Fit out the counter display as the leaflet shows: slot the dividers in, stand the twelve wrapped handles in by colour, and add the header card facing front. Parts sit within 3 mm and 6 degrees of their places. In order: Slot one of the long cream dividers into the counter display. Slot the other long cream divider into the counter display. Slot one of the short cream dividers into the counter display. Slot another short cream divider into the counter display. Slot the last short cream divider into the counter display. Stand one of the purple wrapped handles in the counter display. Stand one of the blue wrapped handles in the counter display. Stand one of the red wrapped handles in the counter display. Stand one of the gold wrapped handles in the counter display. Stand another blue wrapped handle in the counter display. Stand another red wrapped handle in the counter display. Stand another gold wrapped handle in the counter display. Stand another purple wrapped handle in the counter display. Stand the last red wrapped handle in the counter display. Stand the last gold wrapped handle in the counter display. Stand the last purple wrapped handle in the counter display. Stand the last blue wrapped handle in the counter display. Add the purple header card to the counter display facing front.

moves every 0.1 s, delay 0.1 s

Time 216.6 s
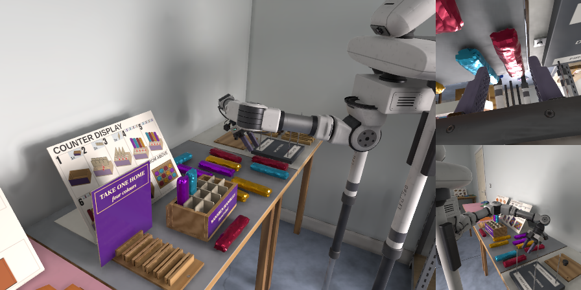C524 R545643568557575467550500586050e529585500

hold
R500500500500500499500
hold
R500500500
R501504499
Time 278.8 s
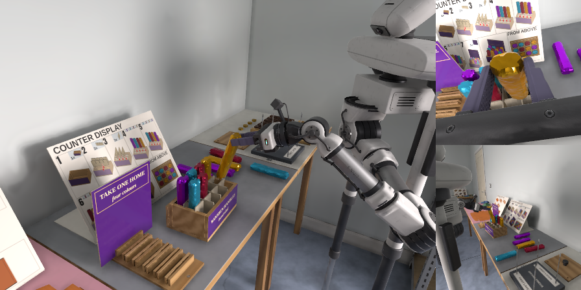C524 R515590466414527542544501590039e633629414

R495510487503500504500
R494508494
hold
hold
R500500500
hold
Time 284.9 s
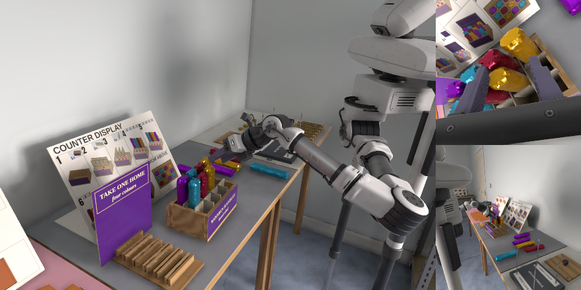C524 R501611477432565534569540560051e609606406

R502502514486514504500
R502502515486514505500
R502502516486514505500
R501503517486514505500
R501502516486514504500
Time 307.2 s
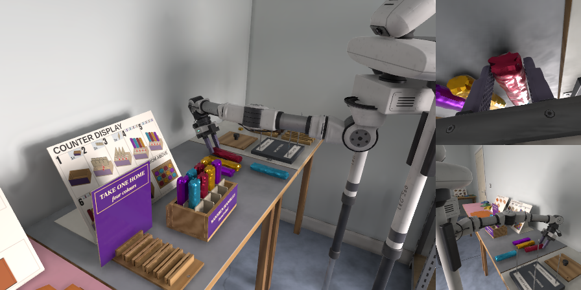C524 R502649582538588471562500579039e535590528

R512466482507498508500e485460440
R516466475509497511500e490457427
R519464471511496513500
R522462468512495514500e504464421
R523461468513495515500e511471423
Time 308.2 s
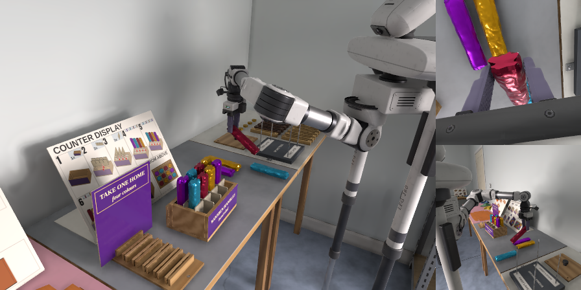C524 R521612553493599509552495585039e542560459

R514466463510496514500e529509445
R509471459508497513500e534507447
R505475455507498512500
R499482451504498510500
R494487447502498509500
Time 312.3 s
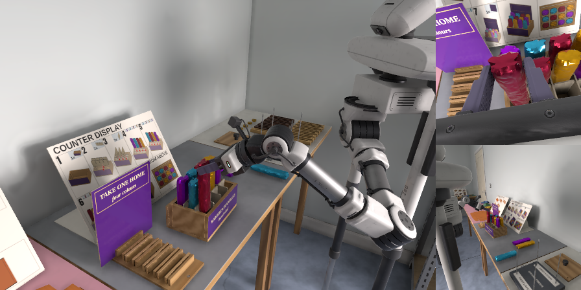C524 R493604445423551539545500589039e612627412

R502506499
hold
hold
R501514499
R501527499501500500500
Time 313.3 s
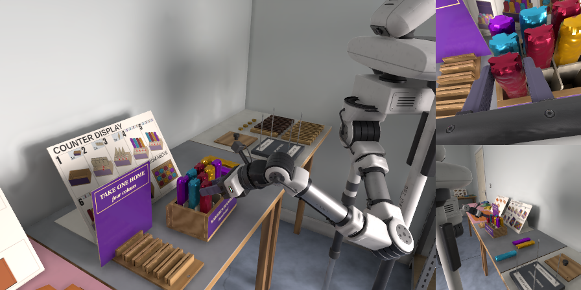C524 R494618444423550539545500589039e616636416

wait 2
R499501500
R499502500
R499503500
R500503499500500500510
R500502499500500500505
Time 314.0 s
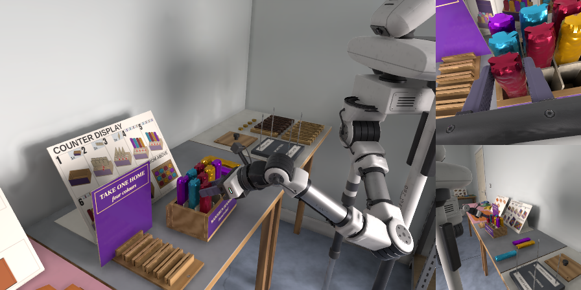C524 R493619444423550539545500589039e616637417

hold
hold
hold
hold
hold
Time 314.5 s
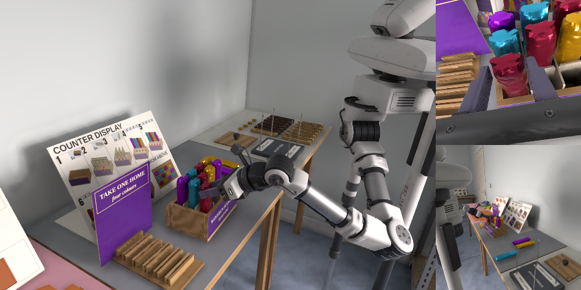C524 R493619444423550539545500589044e616637417

hold
hold
hold
hold
hold
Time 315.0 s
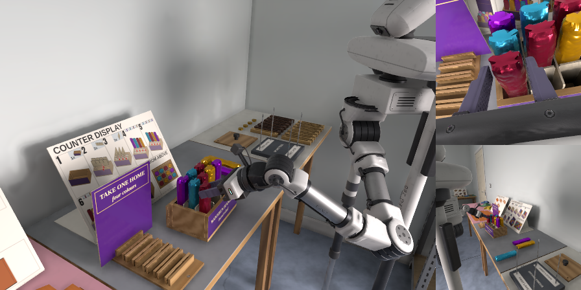C524 R493619444423550539545500589044e616637417

hold
hold
hold
R505488498
R508475496500500500507
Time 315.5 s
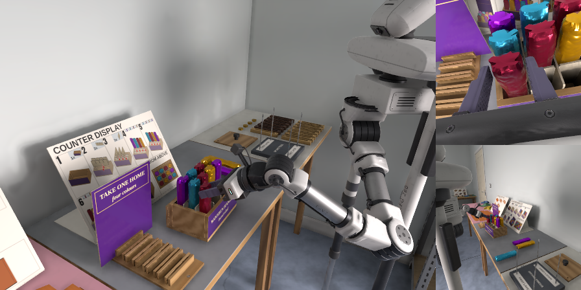C524 R494619444423550539545500589044e616636416

R505465499
R496465506500500499500
R489473521498500496500
R486483535496500493500
R490494547494500489500
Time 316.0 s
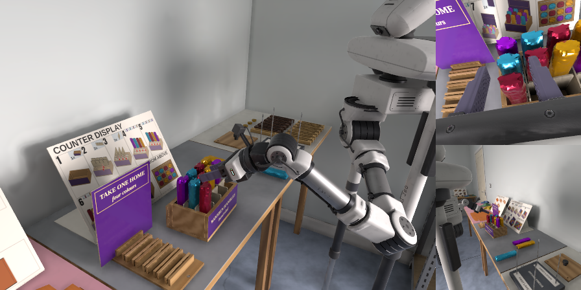C524 R493604448425554538545500589051e609622410

R495503553493501487500
R498508556492501485500
R499509557492501484500
R499508556491500484500
R499508556491500485500
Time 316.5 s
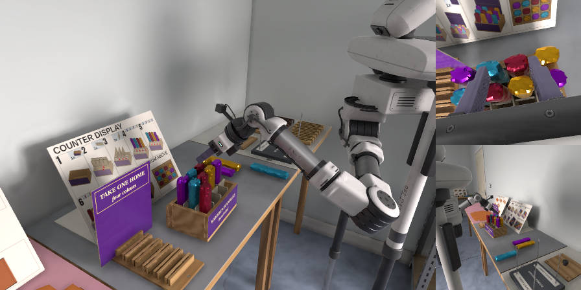C524 R491606476441575530546500589051e588602411

R499507556492501485500
R499507556492501484500
R499507555492501484500
R499507556492501484500
R500507555492501485500e448477548
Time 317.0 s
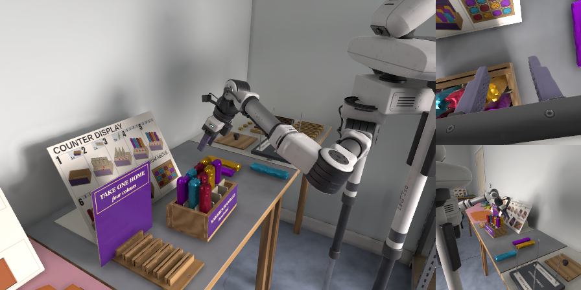C524 R491610504464591518547501588051e561584426

R500506556492501485500e451480553
R500506555492500485500e455484557
R499506556492500484500
R500506556491501484500e466481565
R500506555491501485500e472478569
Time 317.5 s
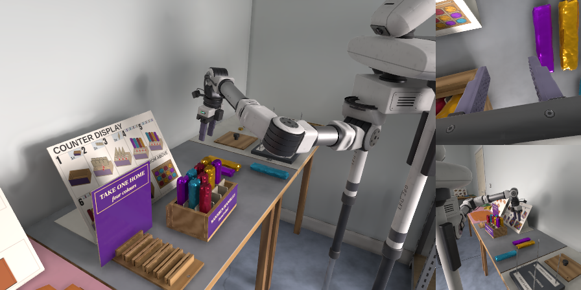C524 R491613532490599504548501588051e539575456

R500507552492501485500e478485568
R499511550493501485500e483489570
R499518544493500485500e487497567
R499524538492500486500e492502565
R499533530493500487500e494512558
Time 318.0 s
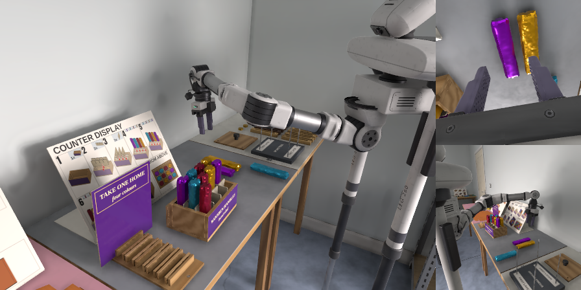C524 R492619557517598490549501587051e531571491

R498538523493501487500e498517555
R498538515494501489500e500521544
R499533509496501492500e500521532
R499520503498500496500
R499508501
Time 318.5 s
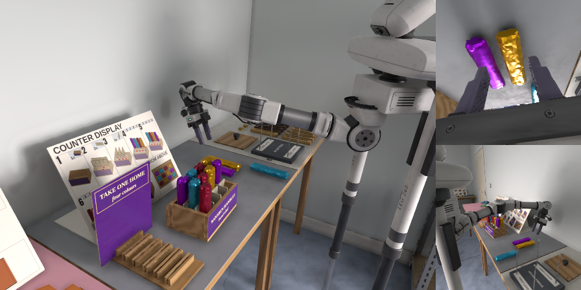C524 R491636566535591479551500586051e531580511

hold
R500500500
hold
R502505499499500498500
R507513497498500496500
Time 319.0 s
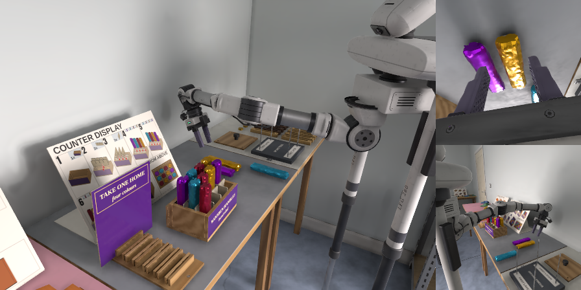C524 R491637566535591479551500586051e531580511

R511521496497501494500
R512523494497501494500
R509519496497501495500
R505510498
hold
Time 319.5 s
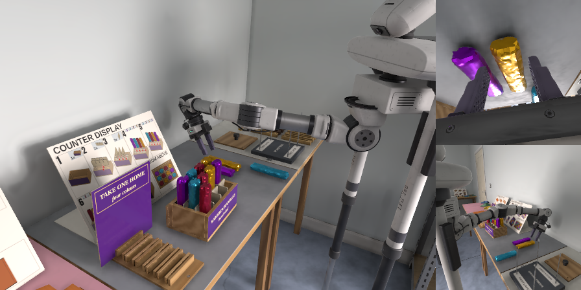C524 R495646564543587474552500586051e531586512

hold
hold
R501507500
R503514499
R504518498
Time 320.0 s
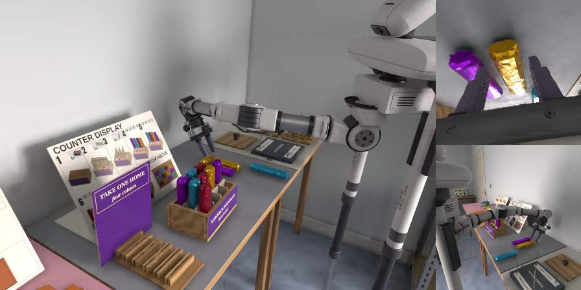C524 R496649564543587474552500586051e530587511

R503517498
R502511499
hold
R500500500
R500500500500500500496
hold
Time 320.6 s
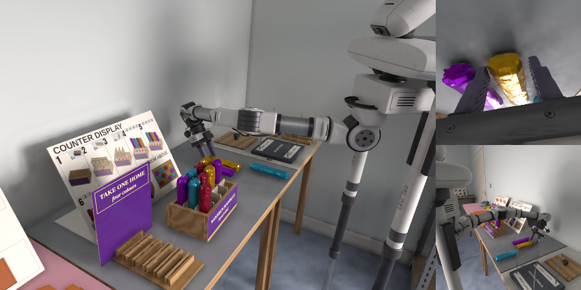C524 R497653563543587474552500586051e530589510

hold
hold
R500500500500500500496
hold
R500500500500500500496
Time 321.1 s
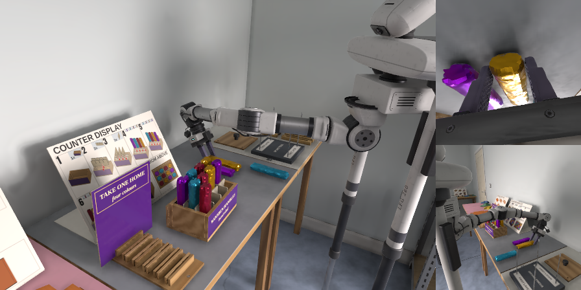C524 R497653563543587474552500586043e530589510

hold
R500500500500500500496
hold
R500500500500500500496
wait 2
R501484499501500502500
R503468497502499504500
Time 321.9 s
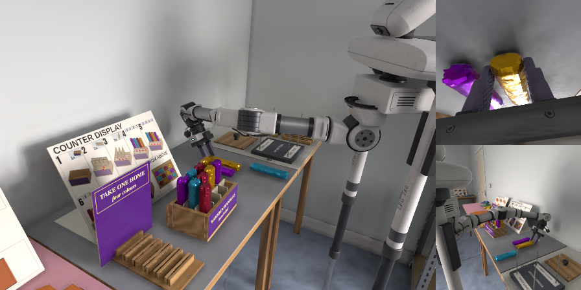C524 R497652563542587474552500586039e530588509

R505454492504499508500
R509451487506499511500
R511448483507500515500
R513447482508500516500
R513446482509499517500
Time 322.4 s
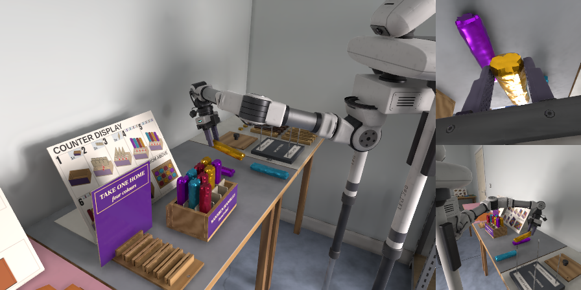C524 R502627557522596484551502586039e532568486

R512446481509499517500
R512447480509499517500e523474449
R512449478509500517500e522485451
R510455472508500516500e521498450
R507461466508499515500e524500451
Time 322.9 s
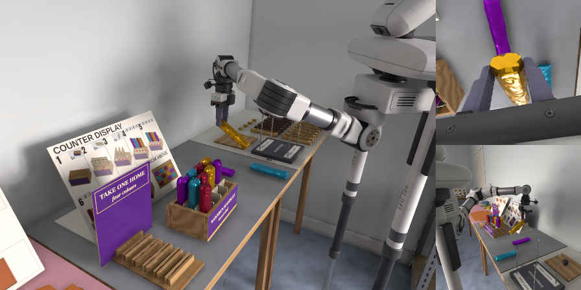C524 R508602545493600500549503587039e543556461

R505469459507499514500e529502448
R504475454507499513500
R503482448506500512500
R501487443506500511500
R500491441506500511500
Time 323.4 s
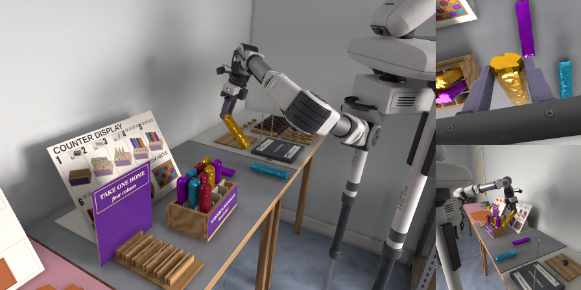C524 R509590521470595512548504588039e561560434

R500492441507499512500
R501494441507499514500e556530454
R501495441508500515500e559536459
R500497441508500515500e558546465
R500499442509500516500
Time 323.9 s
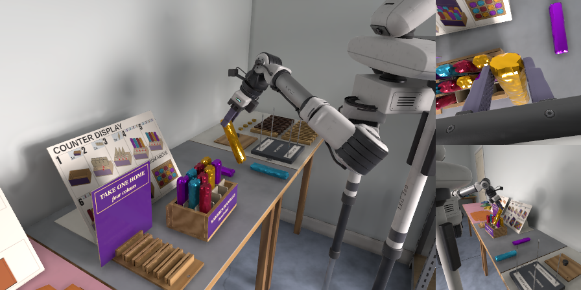C524 R509587492449582524546503589039e588577411

R500501442510499517500
R501502442510499518500
R500502442510500518500
R499503444509500517500
R494509454507500513500
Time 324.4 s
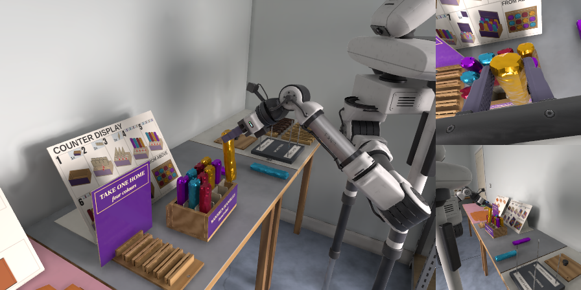C524 R508588462427558537546501589039e614610406

R490514466505499508500
R491511482502499504500
hold
R500500500500500500500
hold
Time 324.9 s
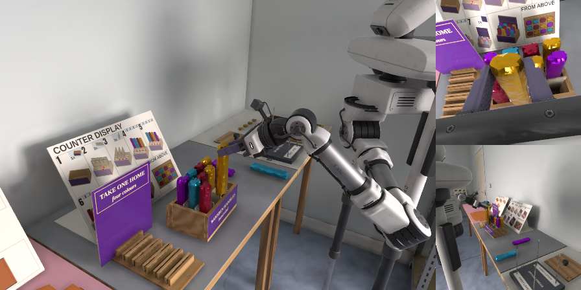C524 R505591453422550538545501589039e618620409

hold
R489505503500501499500
R479509506499501498500
R480513506499501497500
R490512503499500497500
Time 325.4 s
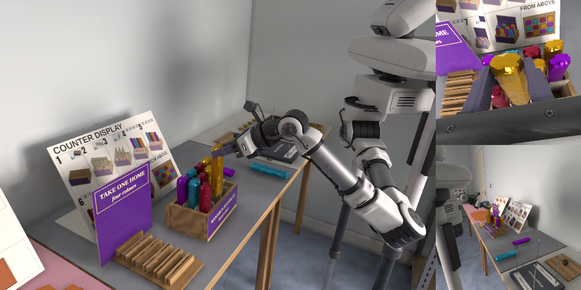C524 R499595455424552539546500589039e613619409

R498509501
R499506501
R497505502
R496504502
R496505502
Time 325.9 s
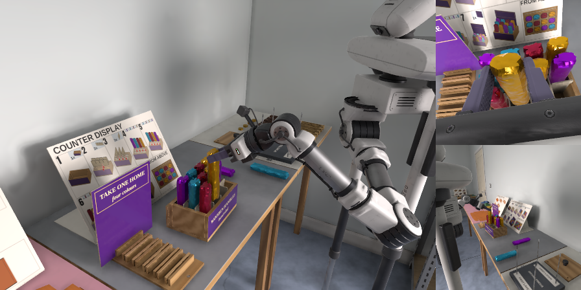C524 R498598456425554539546500589039e612620409

R496506502
R499507501500500501500
R502508500501500502500
R507514498500500504500
R510519498500500504500
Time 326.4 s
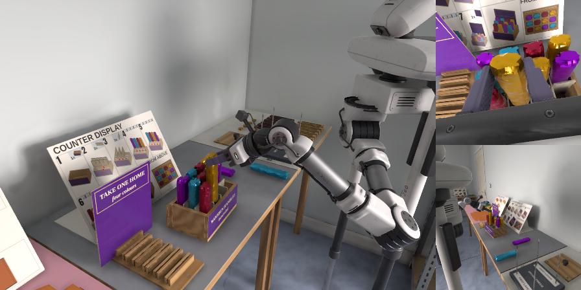C524 R498602456424552539546500589039e614625411

R508515499
hold
hold
hold
R501513501499500500500
R501526501498500500500
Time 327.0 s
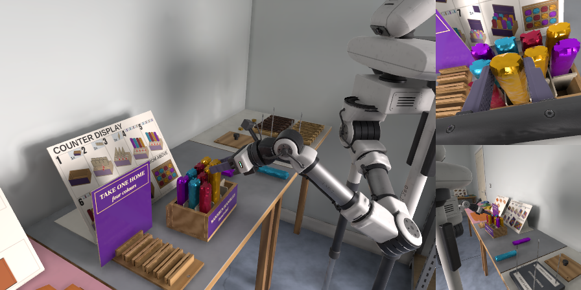C524 R500606456423550539546501589039e618630413

R499530500
R498524499500500499500
R499514499
hold
hold
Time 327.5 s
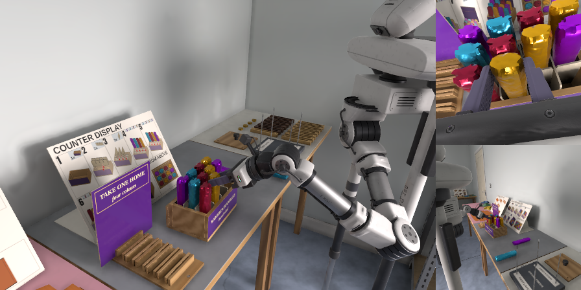C524 R500618456423551538546502589039e620636416

hold
R499500500
R499502500
R500503500
R500503500500500500510
R500502500500500500505
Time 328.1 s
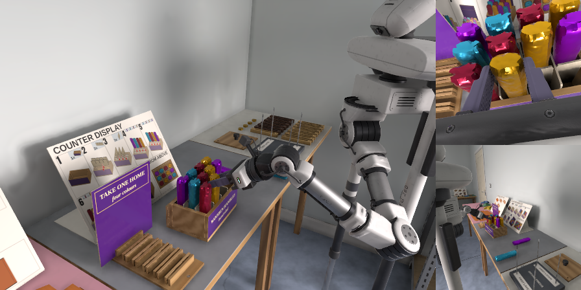C524 R500619456423551538546502589039e620637416

hold
hold
hold
hold
hold
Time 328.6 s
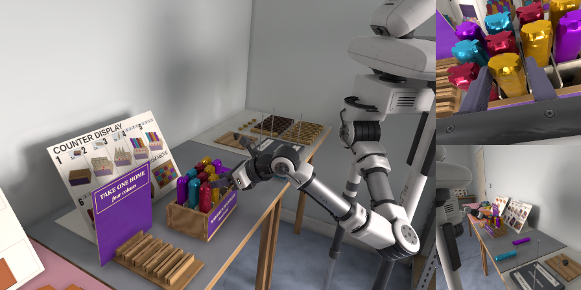C524 R500619456423551539546502589044e620637417

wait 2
R504488500
R508477501499500498507
R508474509497500495500
R505480520496500492500
R500487533494500488500
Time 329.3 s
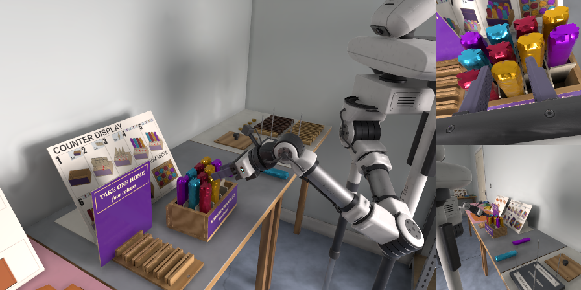C524 R502610459426557537546502589044e617627412

R498492543492500485500
R495495550491500484500
R494498552491500483500
R493500553491500482500
R493502554490500481500
